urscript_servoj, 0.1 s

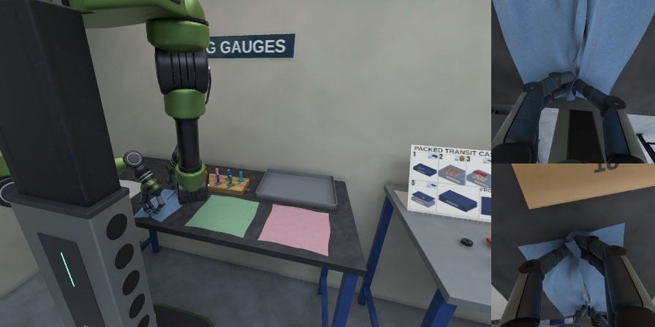R joints -34 5 96 31 -76 127, 428 77 6, 0 -1 -100, -7 -100 1, 3, tips 0 -9 144, 12 8 146, -12 12 146. L joints -29 -33 127 35 -76 116, 233 70 7, 0 1 -100, 0 -100 -1, 4, tips 0 8 145, 12 -7 146, -12 -17 146. Torso joints 696. Base. Camera -465 -545 577, 89 26 -38, 28 -96 1
servoj([-0.5917, 0.0809, 1.6690, 0.5405, -1.3190, 2.2137]) # right
rq_move(249) # right
set_thumb([0.000, -0.009, 0.144]) # right
set_index([0.012, 0.008, 0.146]) # right
set_middle([-0.012, 0.012, 0.146]) # right
servoj([-0.5004, -0.5693, 2.2214, 0.6085, -1.3283, 2.0247]) # left
rq_move(248) # left
set_thumb([0.000, 0.008, 0.145]) # left
set_index([0.012, -0.007, 0.146]) # left
set_middle([-0.012, -0.017, 0.146]) # left
set_torso([0.696])
set_base([0.000, 0.000, 0.0000])

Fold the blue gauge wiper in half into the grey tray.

servoj([-0.5917, 0.0810, 1.6659, 0.5408, -1.3170, 2.2124]) # right
rq_move(172) # right
set_thumb([0.000, -0.037, 0.148]) # right
set_index([0.012, 0.035, 0.150]) # right
set_middle([-0.012, 0.038, 0.149]) # right
servoj([-0.4990, -0.5687, 2.2183, 0.6097, -1.3277, 2.0225]) # left
rq_move(161) # left
set_thumb([0.000, 0.041, 0.150]) # left
set_index([0.012, -0.040, 0.151]) # left
set_middle([-0.012, -0.045, 0.150]) # left
set_base([0.000, 0.000, -0.0001])
